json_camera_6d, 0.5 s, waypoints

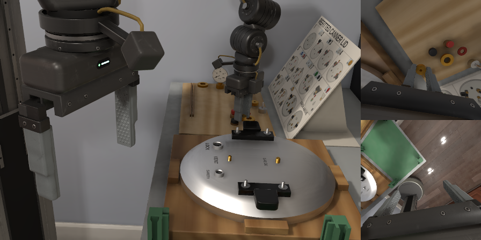R -93 39 454, -2 90 43, -50 36 -78, 110. L 171 -15 1214, -2 90 43, 71 -29 64, 25. Base. Camera 567, 2 -90 -43
{"right": {"position": [-0.093, 0.039, 0.454], "rotation": [0.864, 0.231, -0.447, -0.503, 0.364, -0.784], "gripper": 0.110}, "left": {"position": [0.171, -0.015, 1.214], "rotation": [-0.707, -0.313, 0.635, 0.707, -0.291, 0.644], "gripper": 0.025}, "base": [0.000, 0.000, 0.000]}

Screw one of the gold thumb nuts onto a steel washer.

{"right": {"position": [-0.093, 0.039, 0.454], "rotation": [0.864, 0.231, -0.447, -0.503, 0.364, -0.784], "gripper": 0.110}, "left": {"position": [0.179, -0.040, 1.114], "rotation": [-0.725, -0.308, 0.616, 0.688, -0.298, 0.662], "gripper": 0.015}, "base": [0.000, 0.000, 0.000]}
